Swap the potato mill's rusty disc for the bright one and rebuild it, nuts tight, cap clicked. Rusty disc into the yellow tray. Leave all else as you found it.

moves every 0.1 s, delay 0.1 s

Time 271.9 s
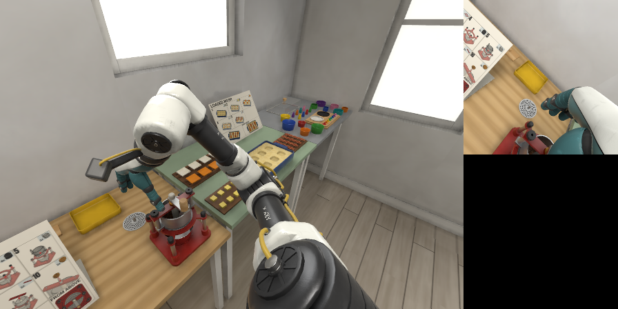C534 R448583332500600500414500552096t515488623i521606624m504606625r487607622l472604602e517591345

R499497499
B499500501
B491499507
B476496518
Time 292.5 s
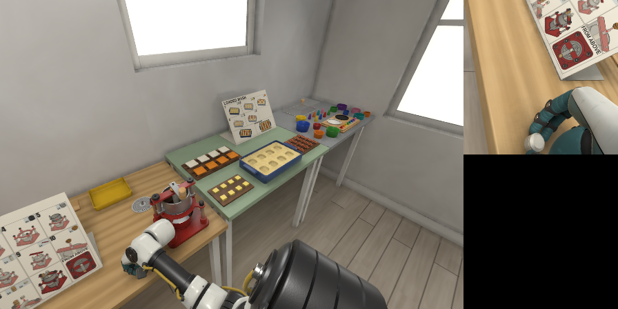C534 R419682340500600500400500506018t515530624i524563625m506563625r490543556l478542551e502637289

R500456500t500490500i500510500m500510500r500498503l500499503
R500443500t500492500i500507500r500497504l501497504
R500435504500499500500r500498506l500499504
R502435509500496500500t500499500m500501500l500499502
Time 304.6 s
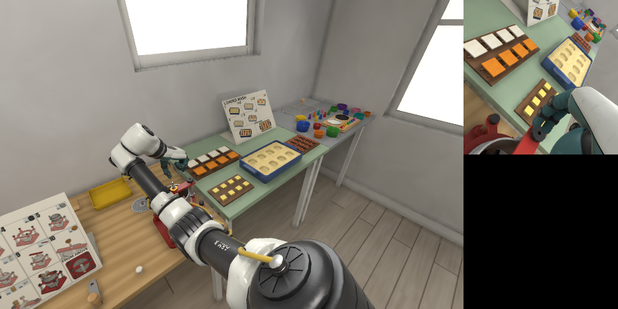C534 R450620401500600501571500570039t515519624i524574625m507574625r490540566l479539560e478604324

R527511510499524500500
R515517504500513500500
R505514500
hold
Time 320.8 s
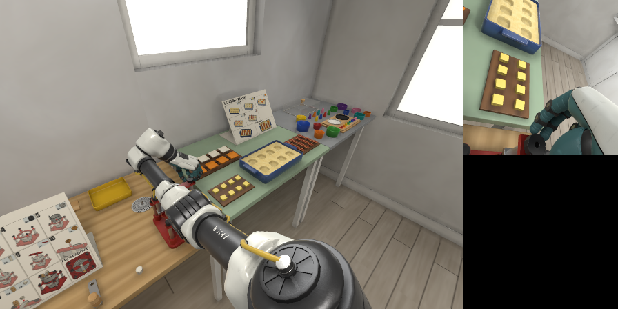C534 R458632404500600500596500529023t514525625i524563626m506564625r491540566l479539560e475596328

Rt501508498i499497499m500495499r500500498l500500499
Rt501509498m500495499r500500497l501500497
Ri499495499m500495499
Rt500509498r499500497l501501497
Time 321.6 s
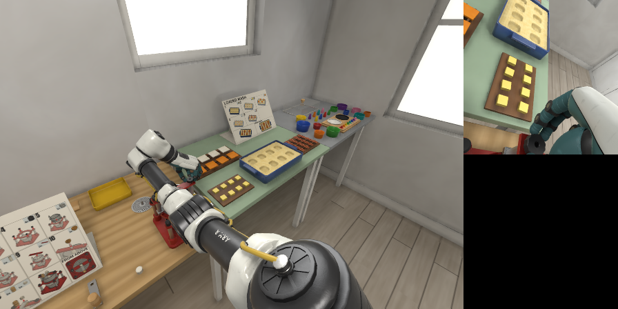C534 R457632404500600500586500551020t515527624i523562625m507563625r490540560l479540555e482606326

R501498498500446500500i500495499m499495498r500501497l500501498
R500498498500442500500
R500498499500440500500t499511497i499494498l500501498
R500498499500439501500t499513497i499493498m500494498r500501499l500501498
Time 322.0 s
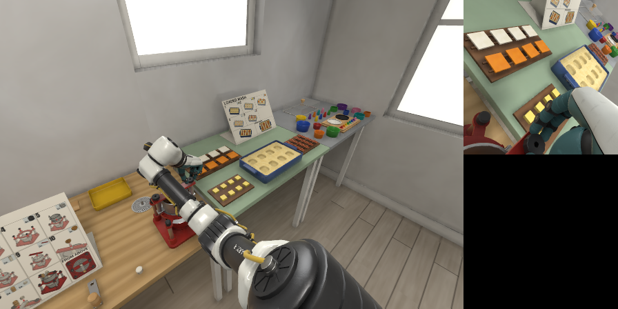C534 R457632404501600500529500596020t516527624i524562625m506562625r490541557l478541553e503616325

R500498498500439501500
R500498498500440501500r499501499
R500498498500441501500m500493497r499501499
R500498498499446501500
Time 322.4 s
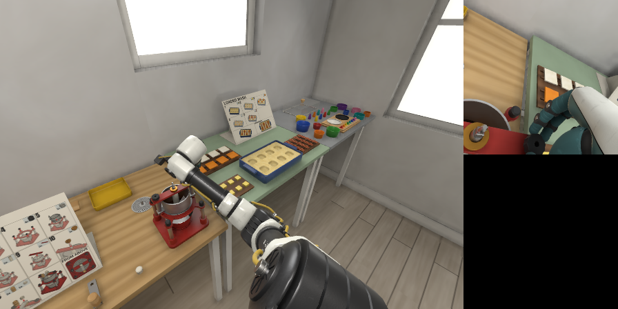C534 R457632404501600500448500585020t516528624i524562625m506562625r490542556l478542551e528609333

R500498499499453501500t499509498i499495499m500495498
R500497500499470501500t500503499i500498499m500498499
R500498500500491501500t500499500i500501500m500501500
R501498499500517501500t500497500i500503500m500503500
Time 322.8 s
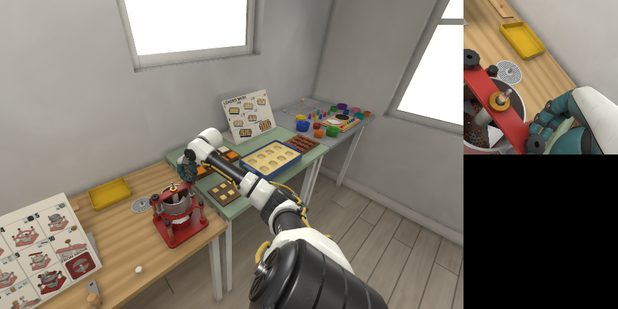C534 R457632403501600500411500546021t516527624i524562625m506563625r490543556l478542551e532602337

R501498499500536501500t500496500i500505500m500505500
R501498499499550500500t500495500i500508500m500508500r500498504l501498504
R500499499500556500500t500498500i500506500m500506500r500499504l500499503
R499499499500561500500m500503500r500500505l501498506
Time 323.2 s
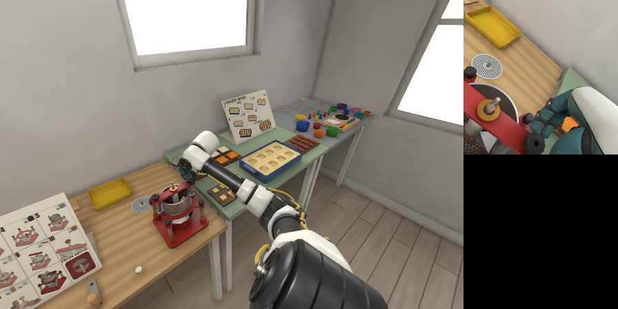C534 R457632404500600499444500583033t516522624i524570625m506570625r490541558l478540553e525611332

R499499499500561500500t499501500r500499505l500499503
R499498499500561499500m500499500r500499505l500500503
R500499499500561498500i500499500r500499503l500500502
R500499498500561499500r500500502
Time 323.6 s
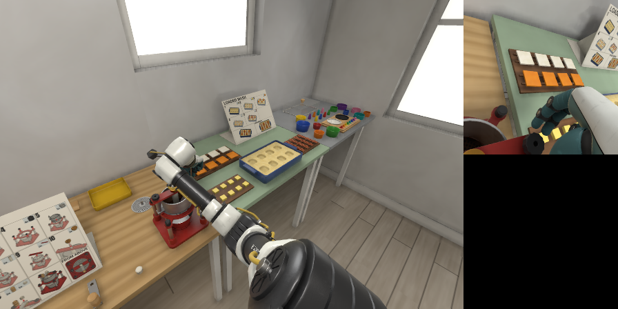C534 R457632404499600500524500597034t515522624i524571625m506571625r490540564l478540557e499616325

R500498498500560499500t500504500i499495500m500495500l501499502
R500498498500555499500t500505500i500495500
R500497498500548499500i500495500m500495500
R501497497500537499500t500501500i500495500m500495500
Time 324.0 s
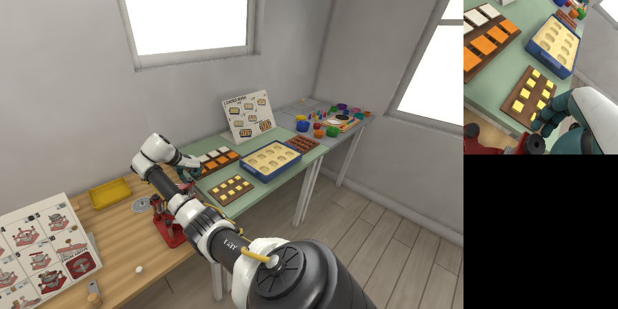C534 R458632404499600500585500552026t515526624i524566625m506566625r490540566l479539559e479602327

R501497497500520499500t500499500i500495500m500495500
Ri500494500m500499500
Rt501502499i500499499m500499499
R500498498500492500500t501508498i499497498m500496498r500500499l500501499
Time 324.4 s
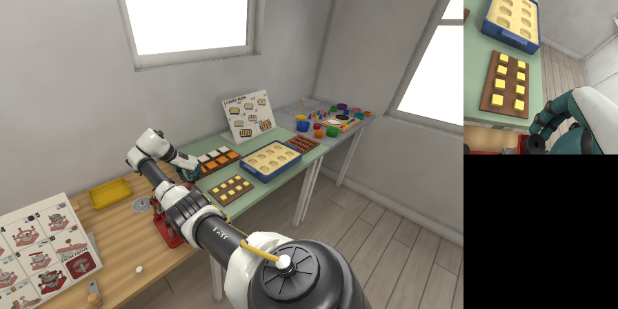C534 R458632404500600500596500529022t514525624i524562626m506564626r490540566l479539559e475597328

R500498498500477500500t501513498i499495498m500494498r500500497l501500497
R500498499500464500500t501510498m500495498l501500497
R501498499500453500500r500500497l501501497
R501498499500447500500t500508498r500500497l501501497
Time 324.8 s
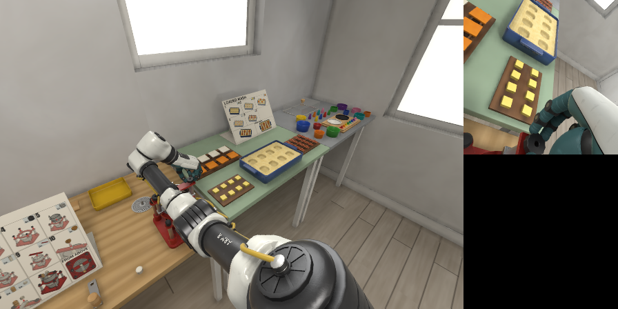C534 R457632404500600500580500560020t515528624i524562625m506563625r490540563l479539557e485608325

R501498498500442500500t500509498m500495498
R500498499500441500500t500511497i498494498r500500497l500500498
R500498499500440500500t500512497i498493498m500494498l500500498
R500498498500439500500t500513497r500501497l500500498
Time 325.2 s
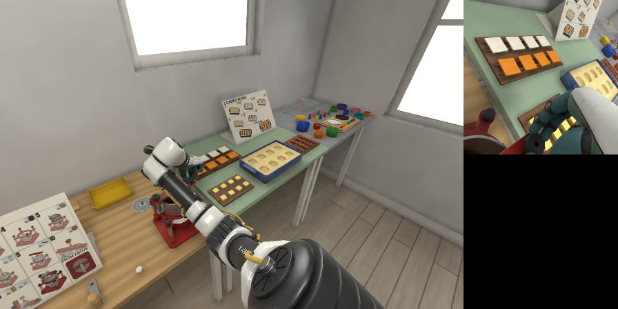C534 R457632404501600500515500599019t515527624i524562625m506562625r490540560l479540554e507617326

R500497498500439501500l500501498
R500498498499440501500t499513497r500501498
R500498498499444501500r500501498
R500498499499449501500t499511497i499493498r500501499
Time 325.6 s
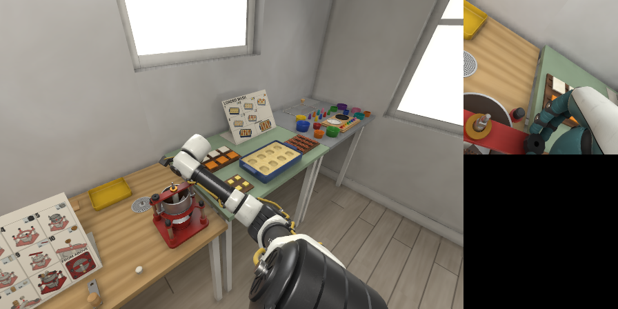C534 R457632404501600500437500577019t515528624i524562625m506562625r490541557l478541551e530607334

R500497499499465501500t500505499i500497499m500497499
Rt501500500i500501500m500501500r500499501
R500498499500509501500t501498500i500503500m500502500
R501498499500530501500t501496500i500505500m500504500
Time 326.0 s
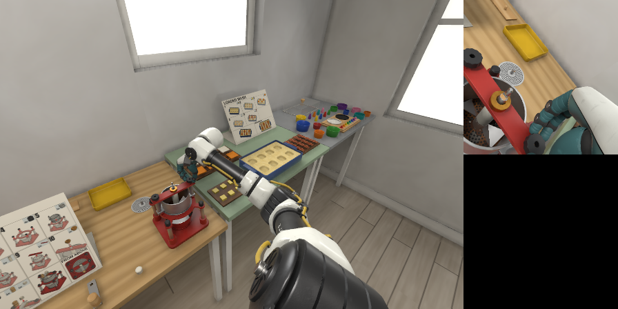C534 R457632403501600500412500547022t515527624i524563625m506564625r490541557l478541551e533602336

R501499499500546500500t500494500i500508500m500507500r500500502l500499502
R500498499500555500500t500497500i500506500r500500506l500498505
R499499499500560500500i500503500
R499499500500561500500m500501500r500500503
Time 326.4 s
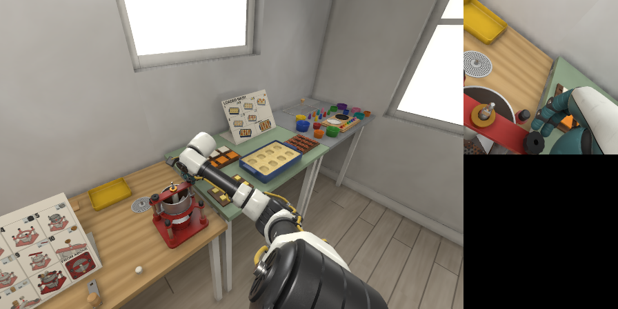C534 R457632404499600500457500590034t515522624i524571625m507571625r490540561l478539555e521614330

R499499499500561499500r500500502l501500502
R499498499500562499500r500500502
R500498498500561499500l500500502
R500498498500561499500t500501500i500499500m500498500r500500502l500500502
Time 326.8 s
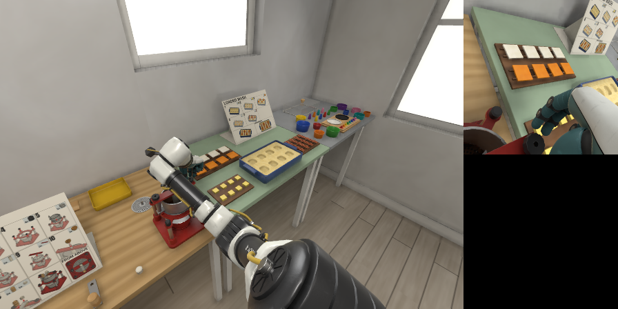C534 R457632404499600500538501593034t515522624i524571625m507571625r490540564l479539557e494614324

R500498497500557498500t500505500i500495500m500495500l500500502
R500498497500550498500i500495500m500495500
R501498498500541499500t500504500i500495500m500494500
R501497498500525500500t500504500i500495500m500494500
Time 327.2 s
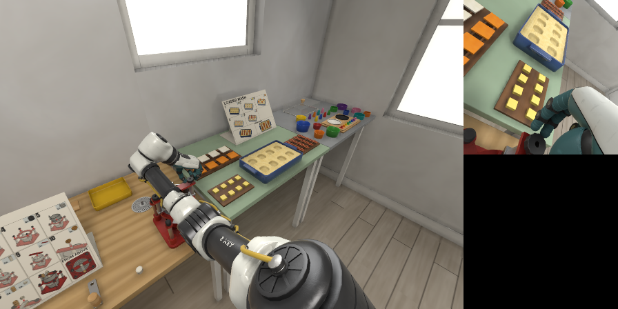C534 R457633404500600500591500543025t515526624i524566625m506566625r490540566l479539560e477599327

Rt500499500i500495500m500494500
Ri500494500m500499499
Rt501505499i499498499m500497498
Rt501512498i499498499m499495498r500500498l500500498
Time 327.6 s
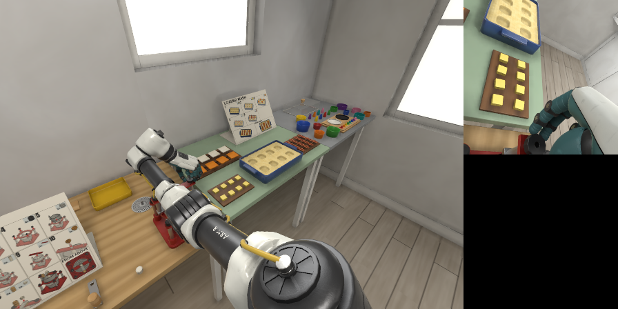C534 R457632404500600500596500529022t515525625i524562626m507563626r490540566l479539560e475596328

Rt501514497i499497498r500500497l501500497
Rt501512497
Ri499495498m500493497r500500497l501501497
R501498498500496500500r500500497
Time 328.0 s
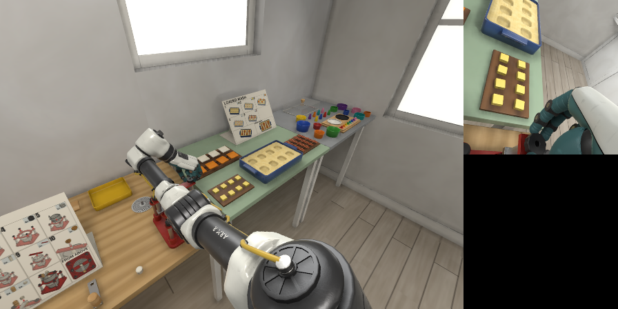C534 R457632404500600500596500529020t515528624i524563625m506563626r491540563l479539557e475596328

R501498498500482500500i499494499l500500498
R501498498500468500500r499500497l500500498
R501498499500456500500t500511497m500494498l500500498
R501498499500448500500t499512497r500501497l500501498
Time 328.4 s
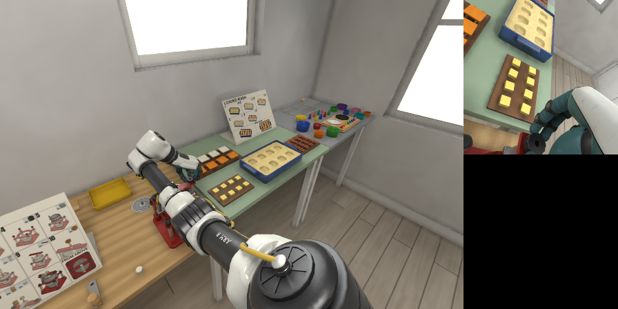C534 R457632404500600500583500555019t516528624i524563626m506563625r490540559l479540554e483607325

R501498499500443500500t499513497i499493498m500494498l500501498
R501498499500441500500t499514496m500493498r500501498
R500498499500440500500t499515496r499501499l500501499
R500498499500440501500
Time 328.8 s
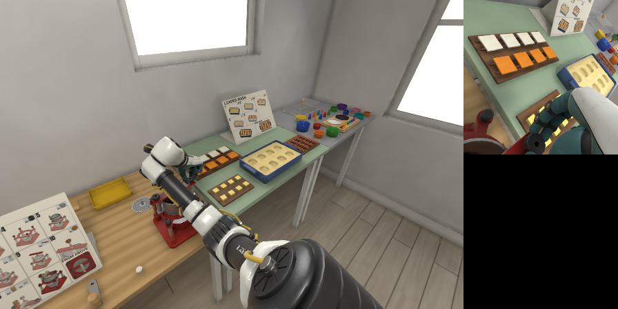C534 R457632404501600500520500598019t516528624i524562626m506562626r490541557l479541552e506617326

R500498498500440501500t498515496r500501499
R500498498500439501500
R500498498499443501500
R500498499499447501500
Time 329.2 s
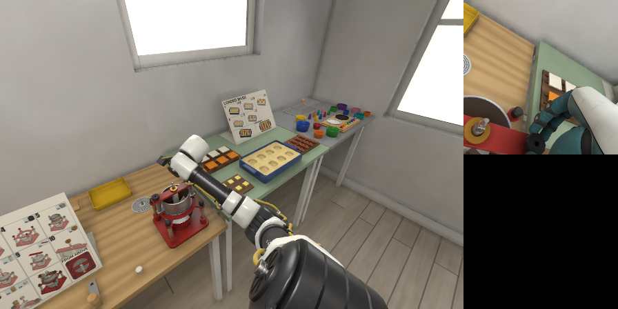C534 R457632404501600501441500581019t515528624i524562626m506562626r490542556l478541551e529608334

R500497499499460501500t499508498i499496499m500496498
R500497499500478501500t500501500i500499500m500499500
R500498499499502501500t500498500i500502500m500502500
R501498499499525500500t500496500i500504500m500504500
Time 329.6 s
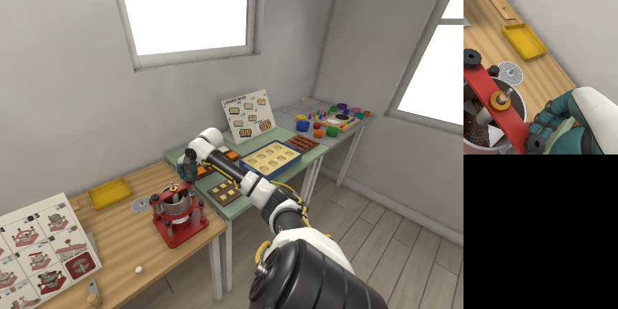C534 R457632403500600501411500546021t515527625i524563626m506563626r490542556l478541551e533602337

R501499499500542500500t500494499i500508499m500509499r500499502l500499501
R500498499500552500500i500508499r500499504l500499503
R499499499500558500500t500499500i500504500m500504500
R499498500500560500500r500499506l501499505
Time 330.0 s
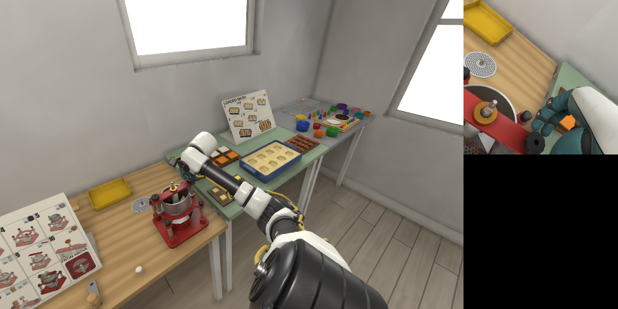C534 R457632404500600499451500587035t515521624i524571625m506572625r490541559l478540553e522612331

R499499499500562499500m500499500
R500499499500561499500r500499505l500500503
R500499498500561499500r500500502l500500502
R500498498500561499500r500500502l500500502
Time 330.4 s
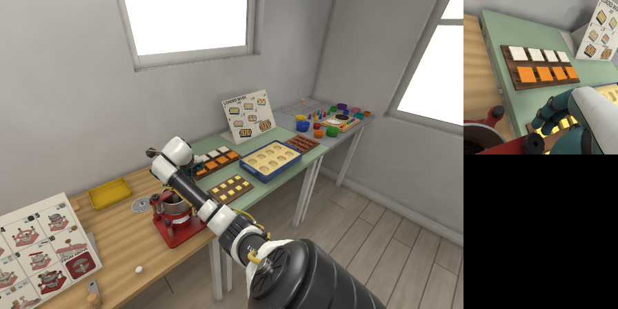C534 R457632404499600499531501595033t515523624i524571626m506571625r490540565l478540558e497615325

R500498498500559498500t500505500i500494500m500495500
R500498498500552498500
R500498497500545499500t500505500i500494500m500495500
R500497497500530499500t500499500i500494500m500494500
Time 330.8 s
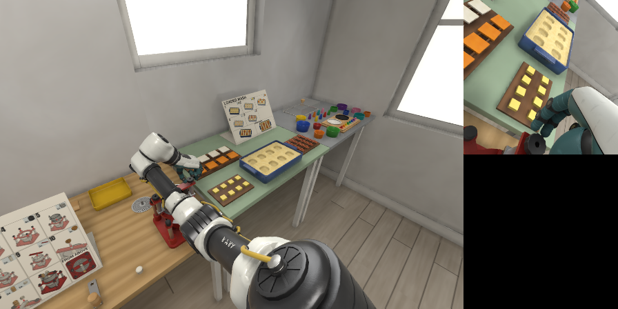C534 R457632404500600500588500547025t515526624i524566626m506567626r490540566l478540559e478600327

Rt500499500i500494500m500495500
R501497498500502500500t500503499i499498499m500499499
R501498498500498500500t501509498i499497498m500497498r500500498l500500499
R501498498500486500500t501515497i499495498m499495497r500500497l501500497
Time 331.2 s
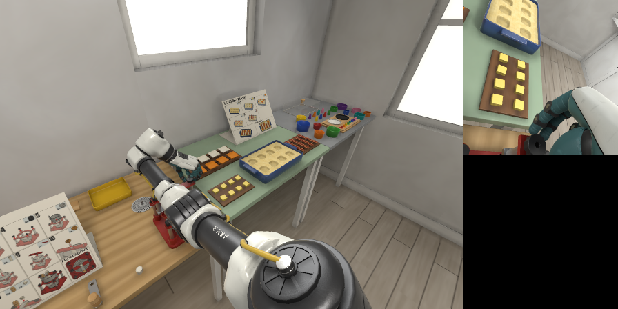C534 R457632404500600500596500529022t515526624i524563626m507564626r490540566l478540559e475596328

R500497498500471500500t501510498i499495499m499495498
R501497498500459500500t500509498r500500497l501501498
R501497499500451500500t499508498r500500497l500500498
R501498499500445501500i499494498r500500497l500500498
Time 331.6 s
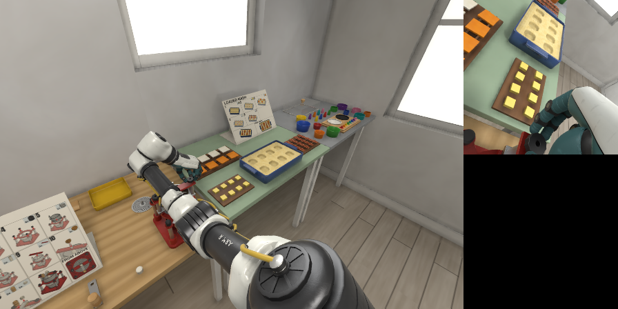C534 R458632404500600499576500565020t516528624i524563626m506564625r490540562l479540556e486610325

R501498499501441501500t499510497r500500497l500500498
R501497499501440500500t499512497i499493498m500495498r500500497l500501498
R500497498500439500500t498513496l500501498
R500497499500439500500r500501498l500501498
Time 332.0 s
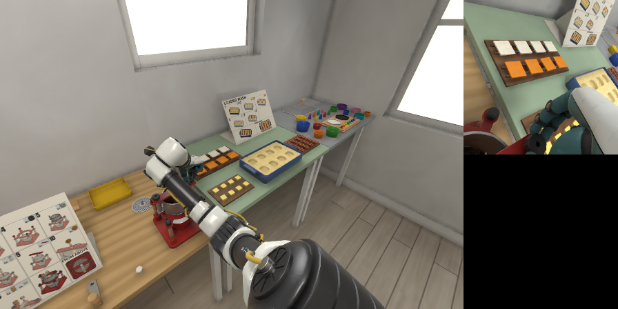C534 R457632404501600500506500600020t516528624i523562625m506563625r491540559l479541553e510616327

R500497498500439501500l500501498
R500497498499442501500
R500497498499446501500m500494498r499501499
R500497500499454501500t499509498i499495498m500496498
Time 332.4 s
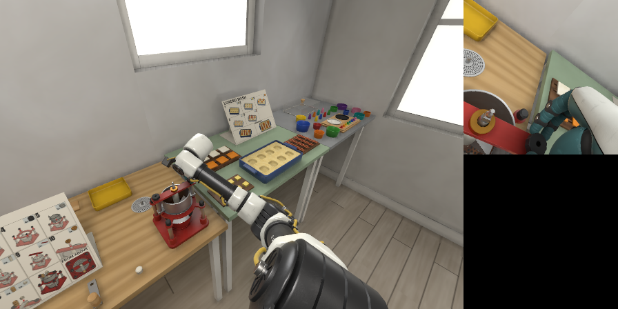C534 R457632403502600500431501572019t515529624i524563625m506564625r491541557l478542551e531606335

R500497500500472502500t500502500i500499500m500499500r500500501
R500497500500493502500t500499500i500501500m500501500r501499501
R501497499500519501500t500497500i500504500m500504500
R501498499499538500500t500495500i500507500m500506500l500500501
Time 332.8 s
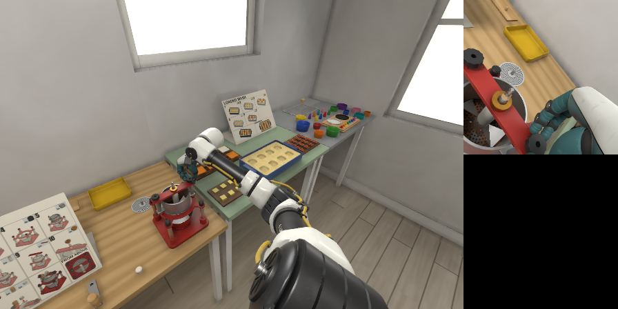C534 R457632403500600501413500549023t515527624i524564626m506565625r491541558l478542551e533603336

R500499499499551500500t500495500i500507500r499500503l500499501
R499499499500557500500t500498500i500504500r499499504l500498505
R499498499501560500500l500499503
R499499499500560500500r500500505l501498504
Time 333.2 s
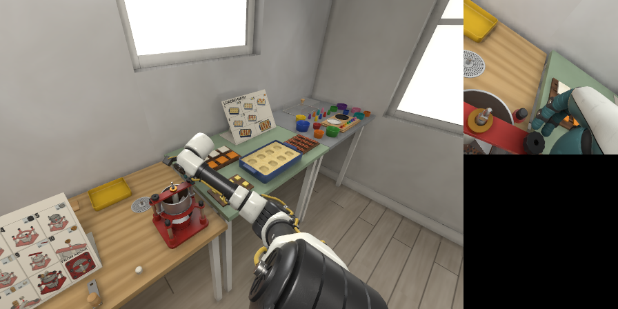C534 R457632404500600500464500593033t515522624i524571625m506570625r490540561l478540554e518614329

R499499499500562499500l501498503
R499499499500562499500m501500500r500501503l501499503
R499498498500561499500
R500498498500560499500t500505500i500495500m500495500r500500501l500501502
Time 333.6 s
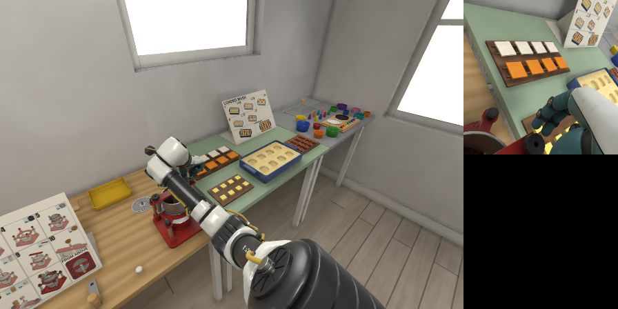C534 R457632404499600500545500589033t515523624i524571625m506570625r490540565l479538558e492613325

R500498497500554499500m500495500
R500498497500548499500i500495500m500495500
R501498497500535499500t500499500i500495500m500495500
R501497498499518499500i500495500m500499500
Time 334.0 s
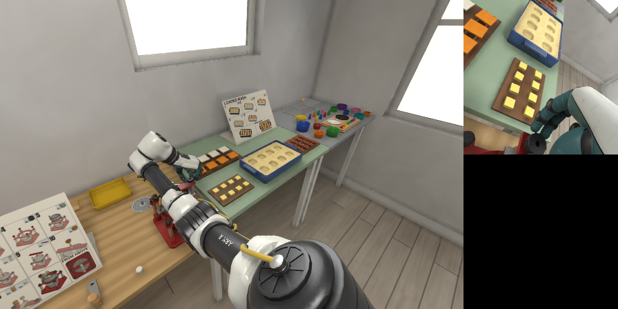C534 R457632404500600500593500538024t515527624i524565626m506566626r490540566l479539560e476598328

Ri500494500
R500498498500500500500t500501500i500499500m500499500
R500498497t500506499i499497499m500496499r500500499l500500499
Rt501509498i499496498m500495498r500500497l500500497
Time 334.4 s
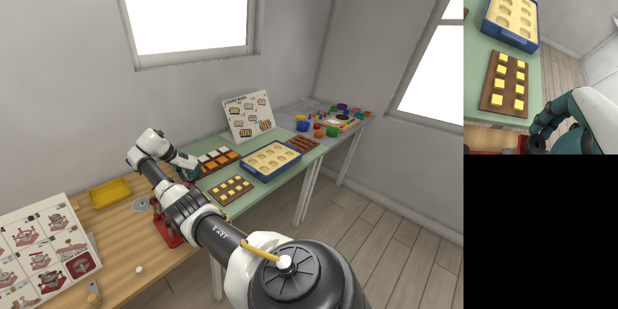C534 R457632404500600500596500529023t515525624i524562626m506564626r490540566l479539560e475596328

Rt500507498i499496498l501500497
Rt500508498r500500497
Rt500509498i499495498m500495498r500500497l501501498
R501497498500491500500l500500498
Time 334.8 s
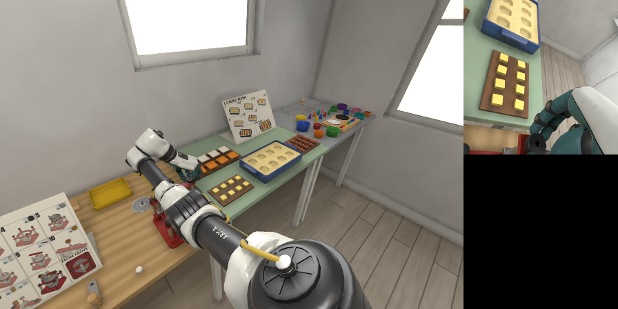C534 R457632404500600500596500529020t515528624i524562625m507563625r490540562l479540556e475596328

R501497499500476500500r500500497l500500498
R501497499500462500500r500500497l500500498
R501497498500452500500
R501497498500447500500t500508498r500501498l500501498
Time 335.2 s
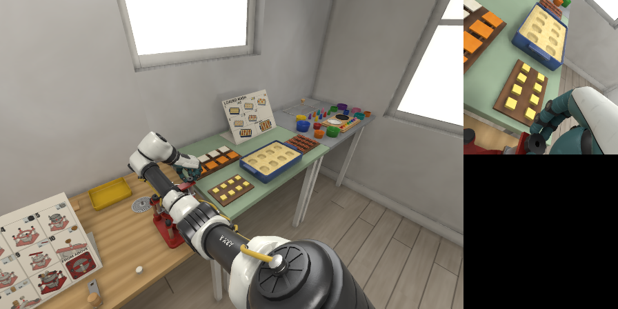C534 R458632404500600500579500562020t515528624i523562625m507563625r490540559l479540554e481605326

R500498499500443501500
R500498499500440501500t500510497i499494498m499495498l500501498
R500497498500440500500t500512497i499493498m499494498r499501499
R500497498500440500500t500513497l500501499
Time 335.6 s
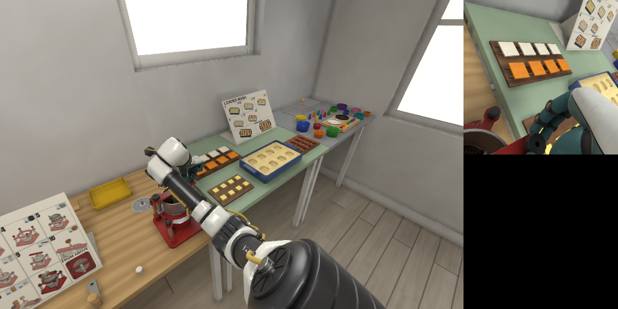C534 R457632404501600500502500600019t516528624i523562625m506562625r490541557l478541551e508617326

R500497499500440501500r500501499
R500497499500440501500r500501499
R500497498499444501500t499512497r500502499
R500497499499450501500t499510497i499494498m500495498
